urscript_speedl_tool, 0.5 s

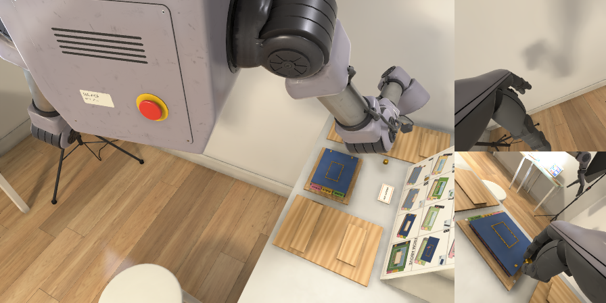R 370 799 759, 0 100 1, -99 0 17, 8, tips 15 34 125, 21 57 126, 5 58 125, -12 43 56, -28 40 51. L -374 726 1042, 0 100 0, -28 0 -96, 96, tips 15 12 123, 26 -105 124, 5 -106 125, -16 -106 122, -40 -102 103. Base. Camera 1619, -4 73 69, 100 5 0

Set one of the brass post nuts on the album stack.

speedl(in_tool([-0.002, 0.007, 0.003, 0.01, 0.01, -0.16]), a=5) # right
rq_move(255) # right
set_thumb([0.000, 0.000, 0.000]) # right
set_index([0.000, 0.000, 0.000]) # right
set_middle([0.000, 0.000, 0.000]) # right
set_ring([0.000, 0.000, 0.000]) # right
set_little([0.000, 0.000, 0.000]) # right
speedl(in_tool([0.000, 0.000, 0.000, 0.00, 0.00, 0.00]), a=5) # left
rq_move(0) # left
set_thumb([0.000, 0.000, 0.000]) # left
set_index([0.000, 0.000, 0.000]) # left
set_middle([0.000, 0.000, 0.000]) # left
set_ring([0.000, 0.000, 0.000]) # left
set_little([0.000, 0.000, 0.000]) # left
set_base([0.000, 0.000, 0.000])
